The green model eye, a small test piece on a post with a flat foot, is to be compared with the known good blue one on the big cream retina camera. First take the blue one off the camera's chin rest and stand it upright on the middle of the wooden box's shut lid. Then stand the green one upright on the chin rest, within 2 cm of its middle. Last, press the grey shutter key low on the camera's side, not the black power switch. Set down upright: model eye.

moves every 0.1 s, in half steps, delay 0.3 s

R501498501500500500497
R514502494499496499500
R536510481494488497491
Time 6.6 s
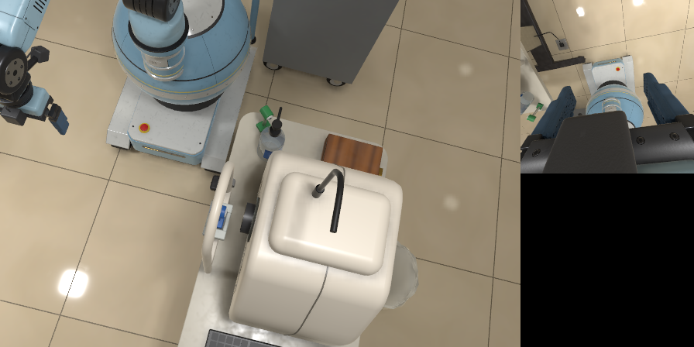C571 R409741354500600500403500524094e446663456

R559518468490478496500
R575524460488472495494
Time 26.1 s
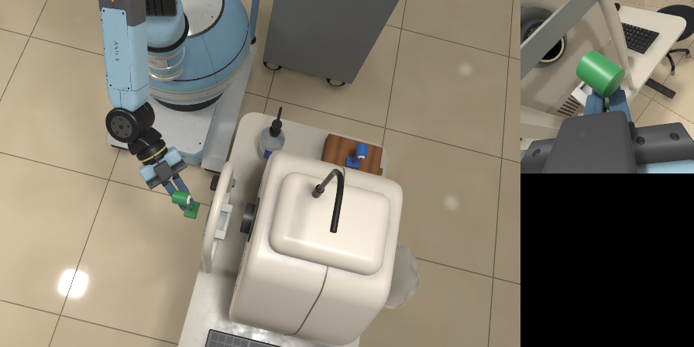C571 R486772317554550432417515446011e455666439

hold
R522502496
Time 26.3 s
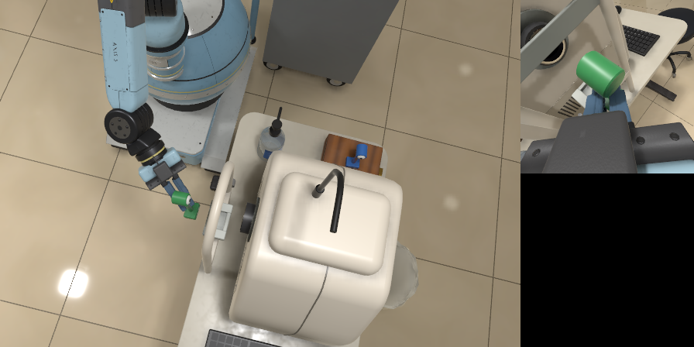C571 R486772317554549432418515445011e455667439

R543508491500498500500
R560512485
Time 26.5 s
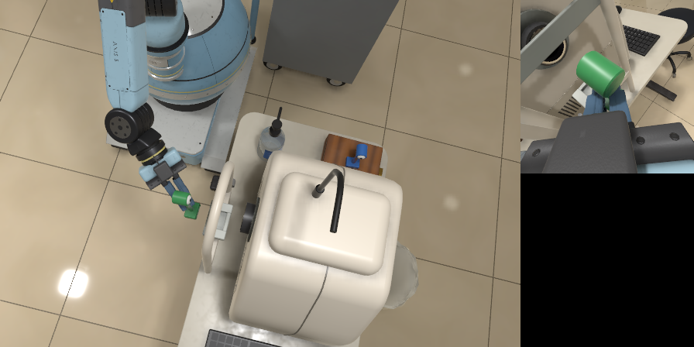C571 R486772317554549432418515445011e455667439

R560512485
R550518489
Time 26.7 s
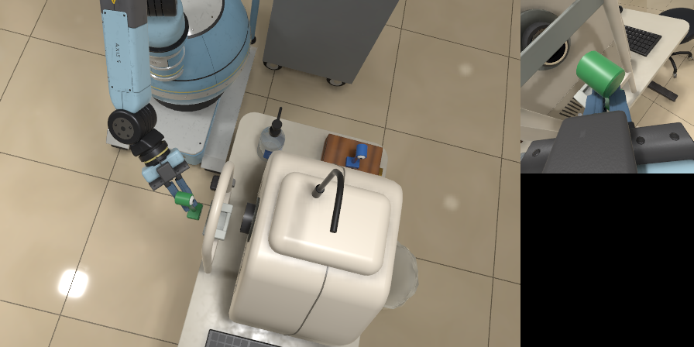C571 R489772317554549432418515445011e455667438

R529520494499500501500
R515518498500500508500
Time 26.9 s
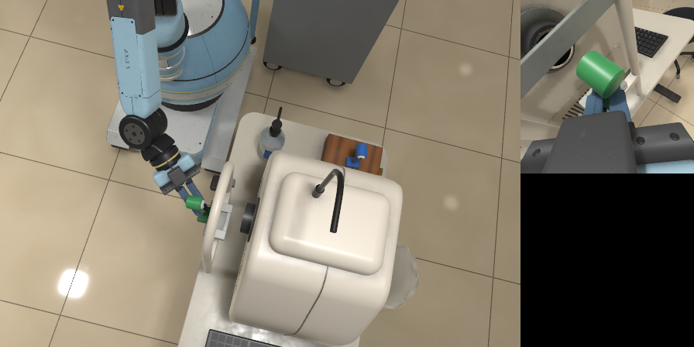C571 R495774315555549432418515445011e457668436

R510510501504500517500
R510506501507500522500
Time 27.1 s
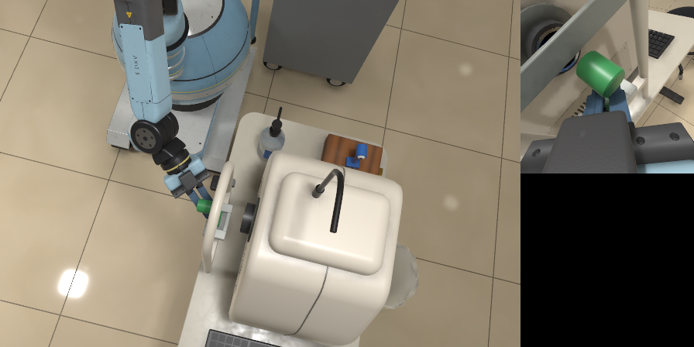C571 R500776314555549432418515445011e459669433

R510504498505500524500
R507502498504500520500
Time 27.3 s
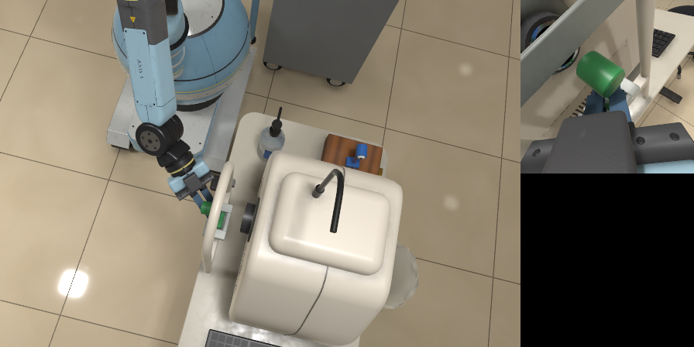C571 R501778313553551432417512445011e460669431

R506500500502500515500
hold
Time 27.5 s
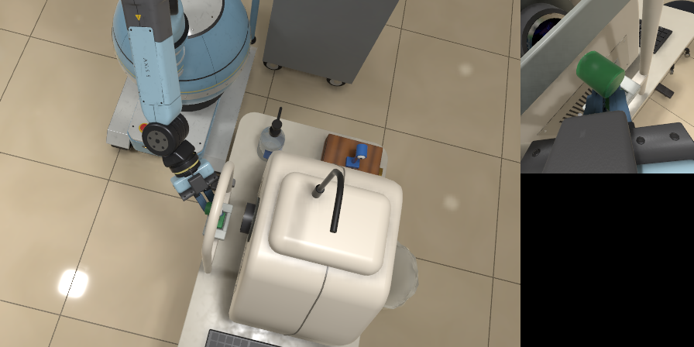C571 R502779313549556433417508445011e461669432

R500498500500500503500
hold
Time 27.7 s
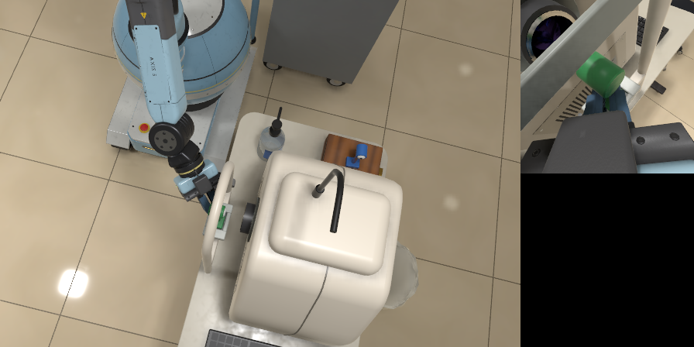C571 R503780313544561435417501445011e461669433

hold
R501498501500500500523
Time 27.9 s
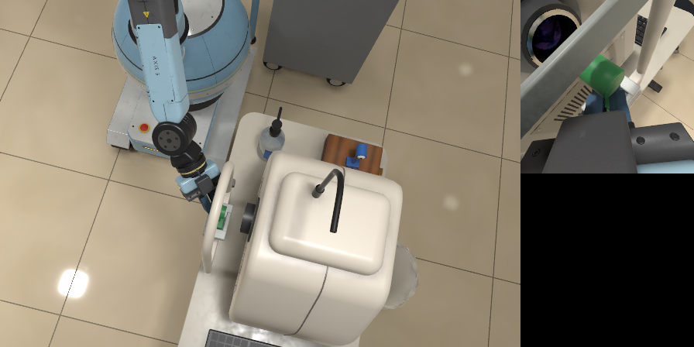C571 R503780313543563435417499445011e461669433

hold
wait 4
R500498500
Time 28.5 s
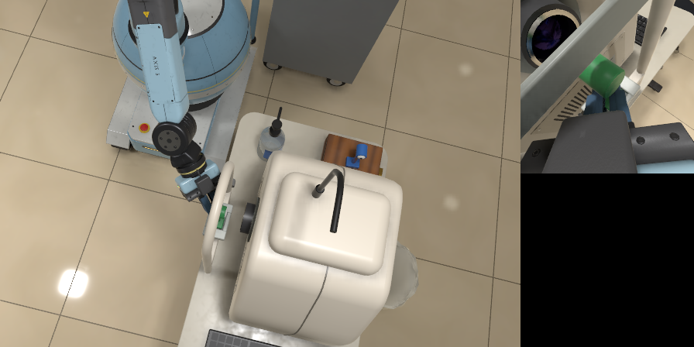C571 R503780313543563435417499445011e461669433

hold
hold
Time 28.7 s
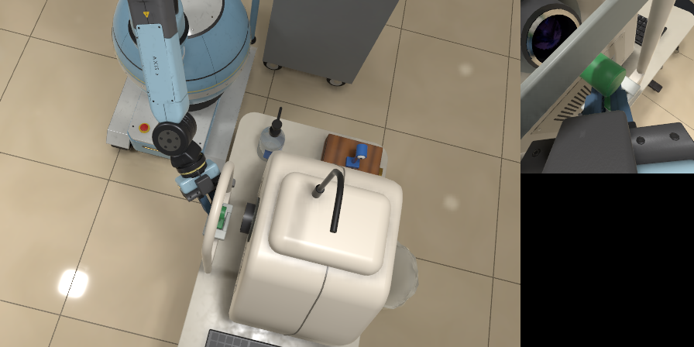C571 R503780313543563435417499445018e461669433

hold
hold
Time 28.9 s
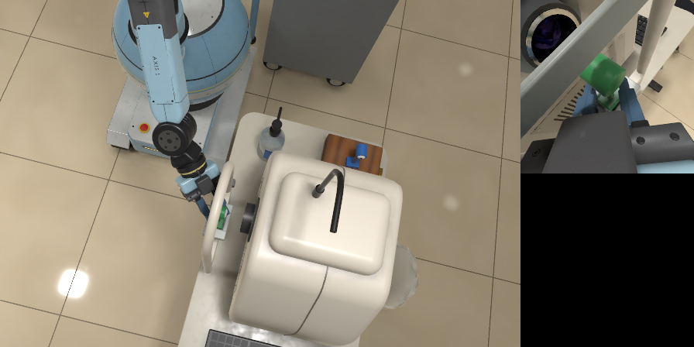C571 R503780313543563435417499445034e461669433

hold
R487492523
R471486547501502501497
R455480564503508500500
R448486569507516498500
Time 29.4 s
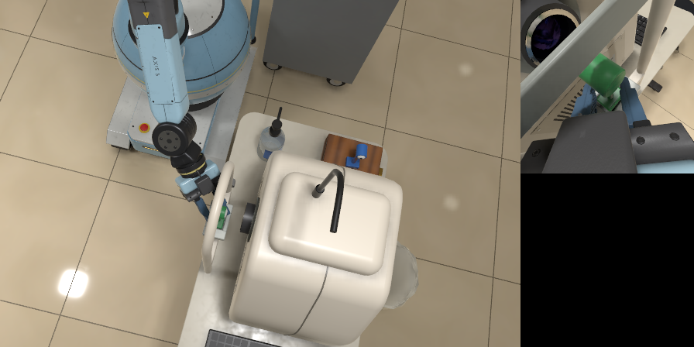C571 R503780313543563435417499445034e461669433

R449494559511526500495
R458504543514532499493
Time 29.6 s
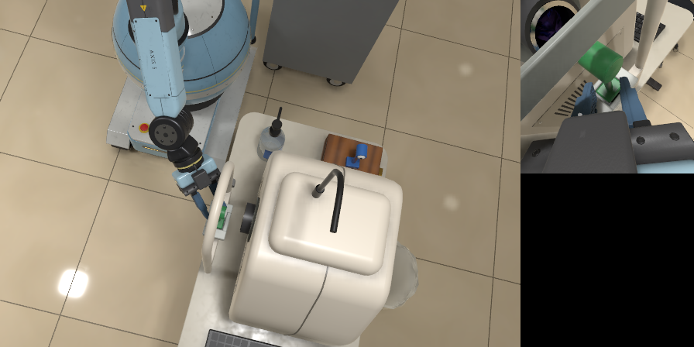C571 R500779318542563435416499445034e460667437

R465510536515536498500
R469508534515536498496
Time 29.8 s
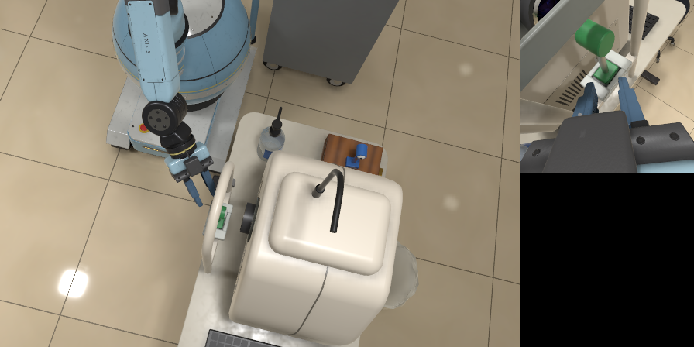C571 R495777325539564434413501450031e458665445

R481502529513530501500
R493498526507524501500
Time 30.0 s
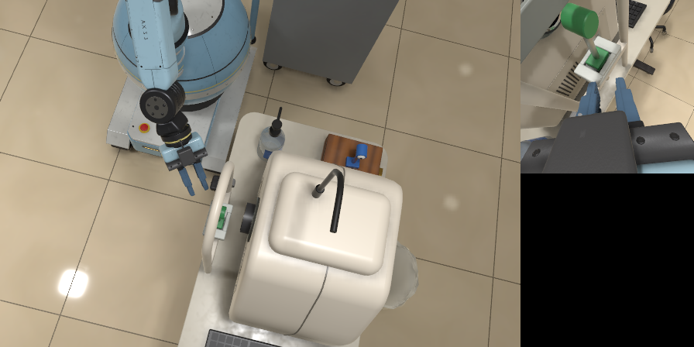C571 R490778329531567433408504460024e458664450

R498494523507522501500e492496517
R508490527507526501496e497496521
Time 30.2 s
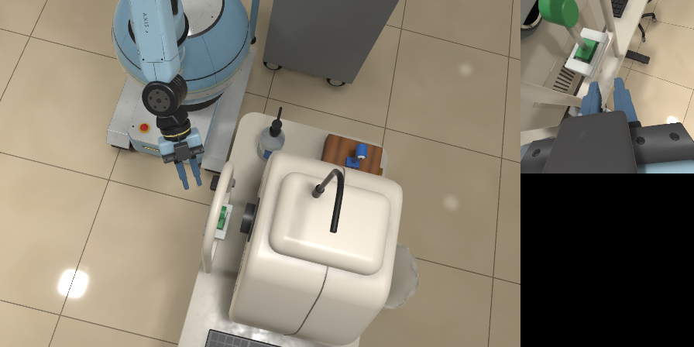C571 R487779333523571433404507473020e457663454

R519484536506532503500
R540474545504536504497
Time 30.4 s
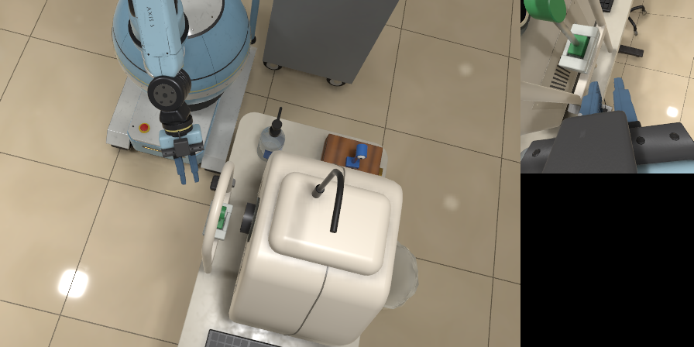C571 R486779336517573433402507483020e457662456

R552466544500538506500
R566462544499540507497
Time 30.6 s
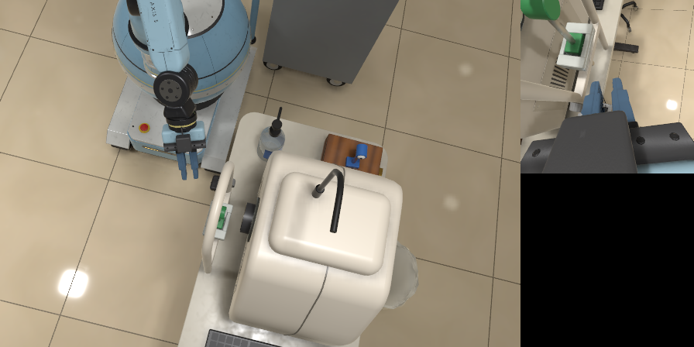C571 R486778338512574434401507489016e457662459

R577456546499538507500
R586454546496536507500
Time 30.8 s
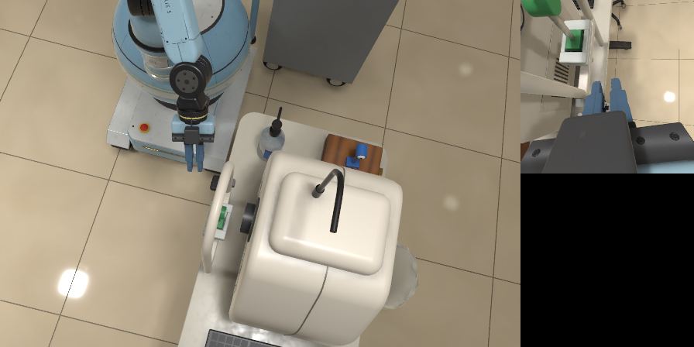C571 R490776343501576434400506505013e458662462

R588454546495536509500
R593464544496536510500
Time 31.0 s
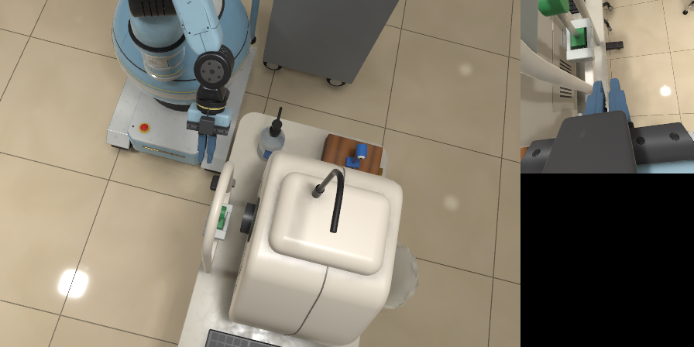C571 R497772348490575435402503520010e459661464

R598476544496534510500
R600496542496532510496
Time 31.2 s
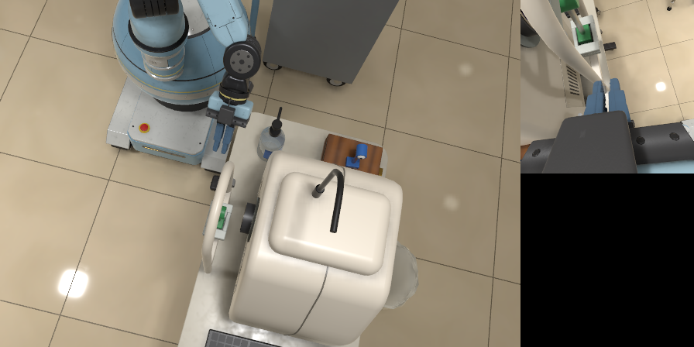C571 R505767353479574436405501533010e461662463

R597518540498530511500
R594542534500526511490
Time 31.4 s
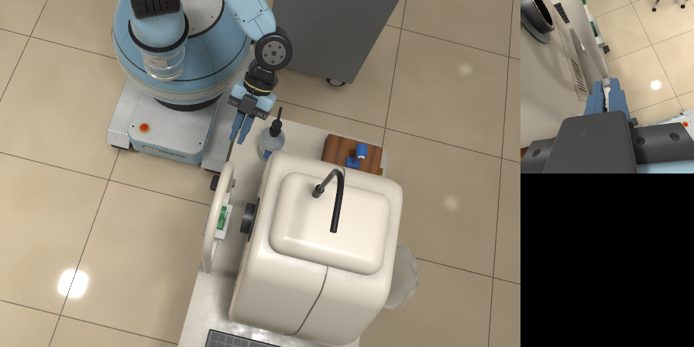C571 R515763357468572438411499545010e465663458

R586562530502522510500
R575576525502518510500e589560408
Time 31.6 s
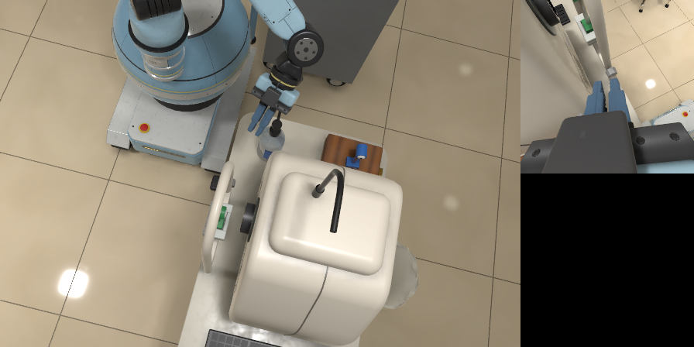C571 R526762362458570442417497555010e471665450

R567586521503516508500
R559594516506512508500
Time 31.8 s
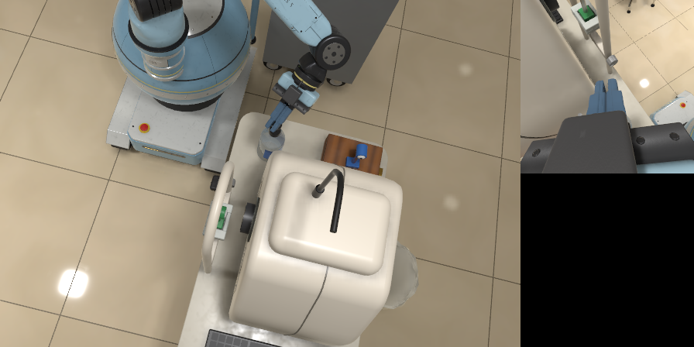C571 R536766366450568446423493563000e480669440

R553598513505508507500
R546598509505506507500
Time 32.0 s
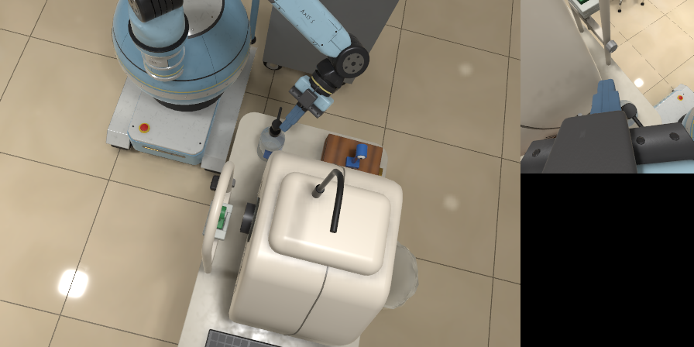C571 R542772368445567449427491567000e489675430

R539594508506504505500
R530580506504504504500
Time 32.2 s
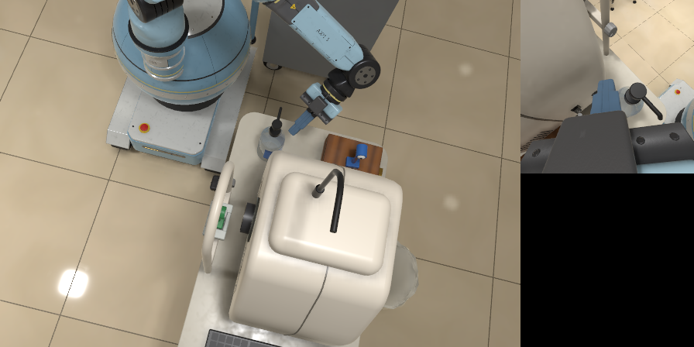C571 R551784371440565455432487572000e498682422

R523560505503502503500e537546469
R514536502
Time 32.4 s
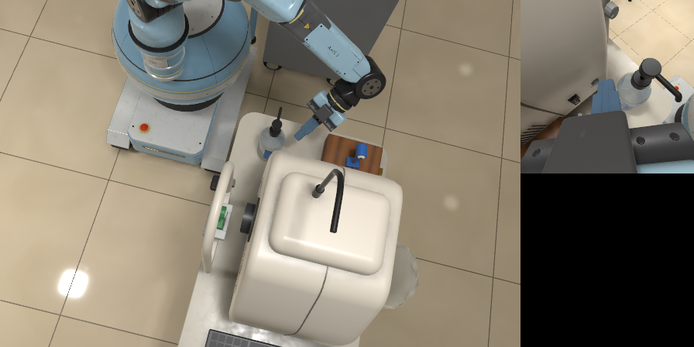C571 R556795372437564457434484573000e507689417

R504516501501500499500
hold
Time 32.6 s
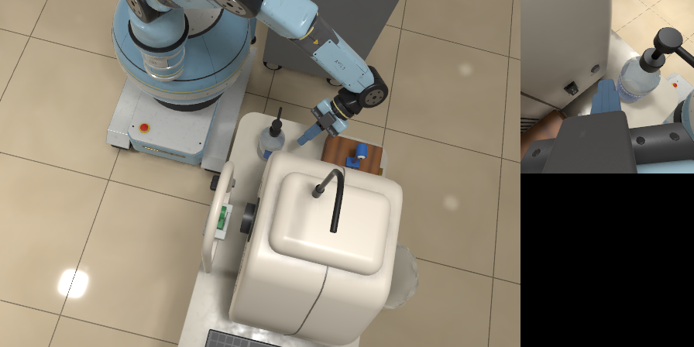C571 R559804372435564459435481574000e513696413

hold
hold
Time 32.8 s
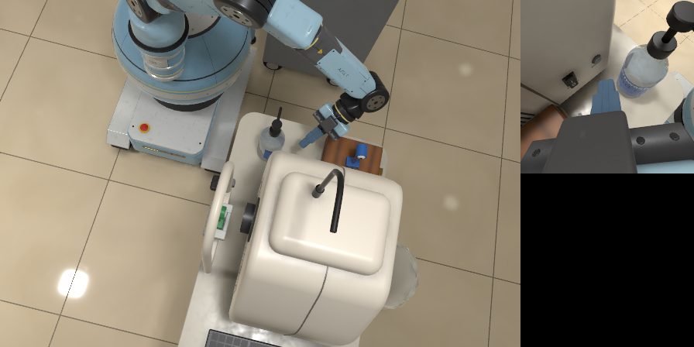C571 R561809372434564460436480574000e516699410

R485510492
R472524483
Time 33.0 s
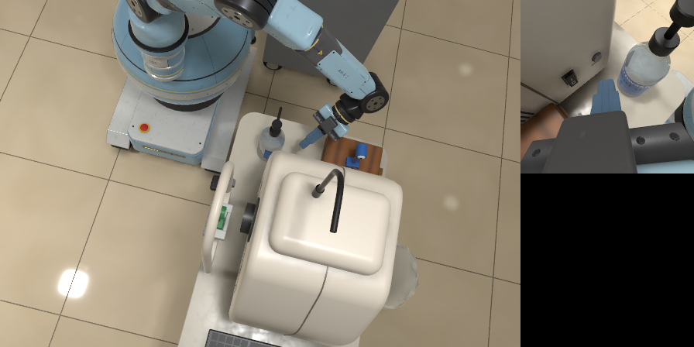C571 R561810372435564460436480574000e516700410

R459536473
R456542471
